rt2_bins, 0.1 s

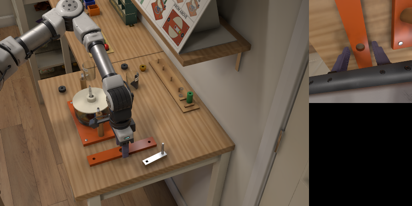R 609 -190 23, 1 1 -100, 1 100 1, 52. Base. Camera 344 -1037 1028, 30 68 -67, 92 -40 2

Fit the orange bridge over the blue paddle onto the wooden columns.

0 128 128 127 128 128 128 134 128 128 128
